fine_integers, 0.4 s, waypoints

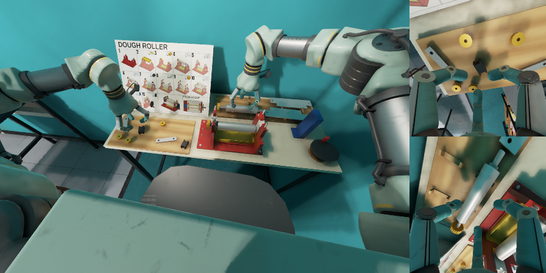R 600 -69 84, 0 0 -100, -100 -5 0, 66, tips 0 -41 147, 36 21 146, -36 20 146. L 412 368 65, 0 0 -100, 36 -93 0, 40, tips 0 28 132, 24 -14 132, -24 -14 132. Base. Camera 97 15 511, 56 10 -83, 18 -98 0
59976,-6895,8404,-22783,21575,-38,6641,0,-4134,14665,3575,2070,14631,-3552,2042,14637,41205,36834,6530,30865,5711,66,3974,0,2763,13239,2389,-1431,13243,-2442,-1397,13238,0,0,0

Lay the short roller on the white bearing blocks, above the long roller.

59876,-6977,3460,-22804,21595,-9,6683,0,-4052,14620,3600,2094,14637,-3587,2053,14642,41189,36743,6580,30851,5702,75,3982,0,2835,13239,2424,-1468,13197,-2456,-1396,13248,9,-5,1
